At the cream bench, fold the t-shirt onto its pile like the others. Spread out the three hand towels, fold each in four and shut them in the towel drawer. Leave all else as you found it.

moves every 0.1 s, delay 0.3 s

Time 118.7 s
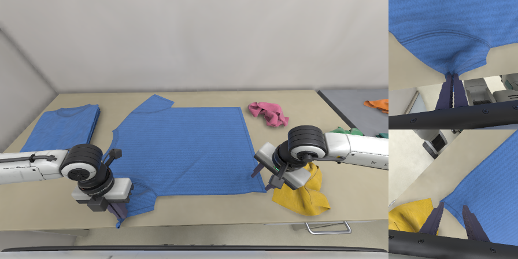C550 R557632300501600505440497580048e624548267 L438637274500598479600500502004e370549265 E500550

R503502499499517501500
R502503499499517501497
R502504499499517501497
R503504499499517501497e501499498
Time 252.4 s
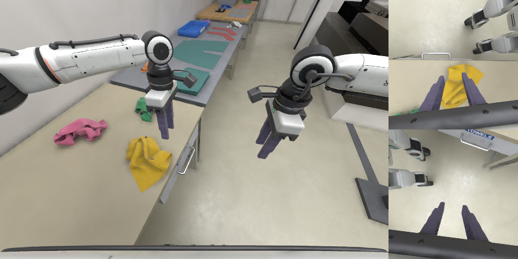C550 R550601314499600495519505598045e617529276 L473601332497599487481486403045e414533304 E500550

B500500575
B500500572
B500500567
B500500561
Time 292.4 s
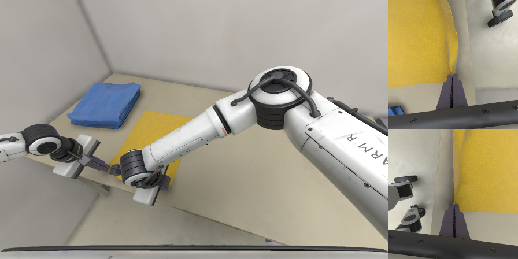C550 R470639297505598517527483595002e532540302 L407639316505598517473518405002e362542249 E500550

R498500495500500500520e501505500 L498501495500500500521
R498499494e501502500 L498499494
R498498492500500500522e498503499 L498498492500500500508
R497498489e499506499 L497498489
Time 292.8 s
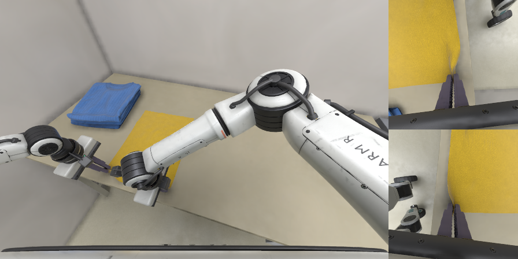C550 R470640296505598517527483595006e532542302 L407640315505598516473517405021e362542249 E500550

R496495487500500500506 L496495487500500500506
R495490486 L496491486
R497483489 L497483489
R499475495 L499475495
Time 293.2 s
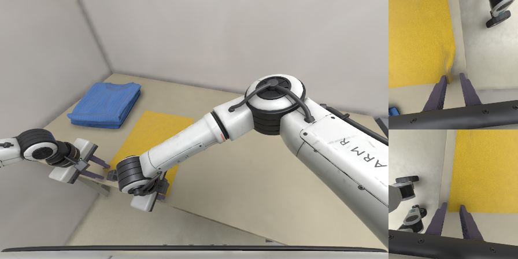C550 R468639291505599517527483595039e531544301 L405639310505598517473518405040e361541244 E500550

R502473500500499500500 L500473500499500501500
R504476501499497500500 L501476501498500501500
R509480504498495500500 L502480503497500501500
R517482507498494500500 L504482505497500501500
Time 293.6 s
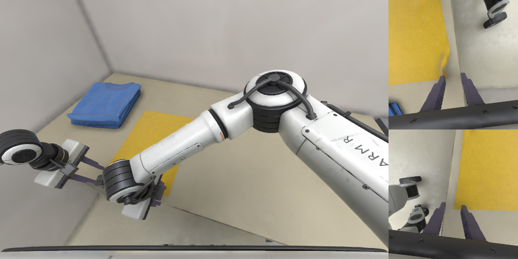C550 R468629289505598517527482595039e531538302 L404629307505598517473517405040e360539238 E500550

R526483510498494500500 L506484508496500501500
R534485513498494500500 L507486510496500501500
R539486514498493500500 L508486512497500501500
R544487515498493500500 L509487512497500501500
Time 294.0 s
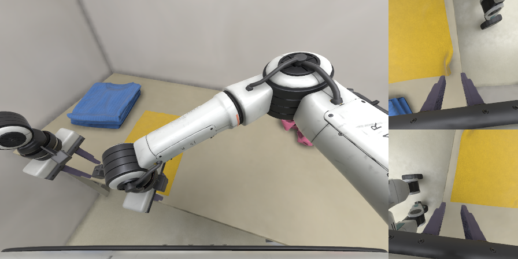C550 R475621291503599515519485597039e542533304 L406621309503599512472512405040e360538242 E500550

R547488516498494500500 L510489512496500501500
R548490517498494499500 L509490512496500501500
R548492517498493499500 L508491512497500501500
R547493516498493499500 L508491511497500501500
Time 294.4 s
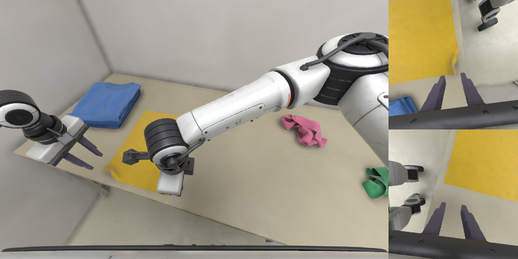C550 R491615297501599512510488599039e565528305 L409616314502600507472508404040e363538251 E500550

R544494515498493499500 L508492509497500501500
R541495514499492498500 L507493507498500501500
R539496513500491497500 L505494507e505495511
R538497512501491497500 L505495506
